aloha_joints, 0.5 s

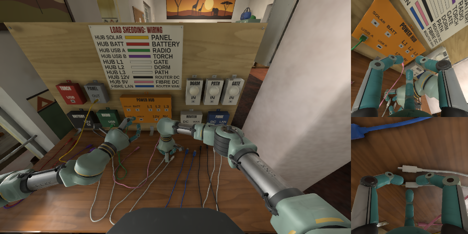R joints 77 0 -95 63 109 -96 -28, 543 49 6, 0 0 -100, -53 85 0, 30, tips 0 -23 133, 20 12 132, -20 11 133. L joints 55 63 -77 137 -7 -64 -81, 543 201 258, 95 -30 0, -5 -16 99, 32, tips 0 24 147, 21 -12 147, -21 -12 147. Torso joints 359. Base. Head 0 36. Camera 114 3 609, 81 0 -59, 0 -100 0
[0.964, 1.091, -1.339, 2.388, -0.119, -1.125, -1.418, 0.22, 0.000, 0.024, 0.147, 0.021, -0.012, 0.147, -0.021, -0.012, 0.147, 1.342, -0.003, -1.650, 1.101, 1.905, -1.676, -0.491, 0.21, 0.000, -0.023, 0.133, 0.020, 0.012, 0.132, -0.020, 0.011, 0.133, 0.359, 0.000, 0.000, 0.000, 0.001, 0.628]

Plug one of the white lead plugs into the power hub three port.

[0.965, 1.091, -1.339, 2.385, -0.120, -1.122, -1.418, 0.23, 0.000, 0.024, 0.147, 0.021, -0.012, 0.147, -0.021, -0.012, 0.147, 1.319, -0.006, -1.647, 1.082, 1.880, -1.656, -0.518, 0.18, 0.000, -0.019, 0.132, 0.017, 0.010, 0.132, -0.017, 0.009, 0.132, 0.359, 0.000, 0.000, 0.000, 0.002, 0.628]
